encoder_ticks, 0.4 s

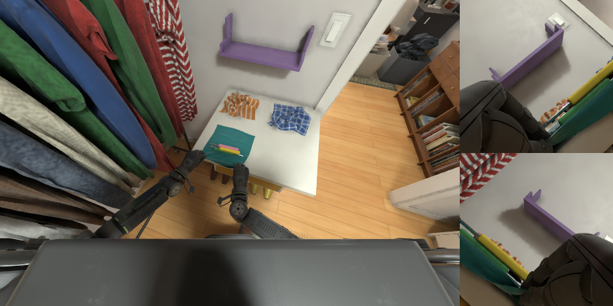R joints -2 14 -55 92 92 58 -77, 441 -16 839, 78 -3 -63, 63 -3 78, 0, tips 13 34 106, 19 44 106, 4 42 106, -11 38 102, -23 40 92. L joints 3 35 -40 89 35 17 -6, 498 138 838, 66 -41 -63, -53 33 -78, 0, tips 12 -31 105, 16 -41 105, 3 -39 106, -11 -38 102, -24 -39 92. Torso joints 798. Base. Head 0 57. Camera 122 28 1457, 54 -2 -84, 0 -100 2
2025,2209,1425,3094,3093,2702,1171,0,13,34,106,19,44,106,4,42,106,-11,38,102,-23,40,92,2085,2450,1590,3066,2452,2245,1984,0,12,-31,105,16,-41,105,3,-39,106,-11,-38,102,-24,-39,92,798,0,0,2048,2049,2700

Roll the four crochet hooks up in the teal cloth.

2017,2210,1470,3170,3222,2661,1036,0,14,51,100,17,34,103,4,36,103,-11,38,102,-23,40,92,2079,2436,1650,3133,2463,2084,1962,0,14,-47,99,16,-32,101,4,-35,103,-11,-38,102,-23,-39,92,798,0,0,2048,2049,2699
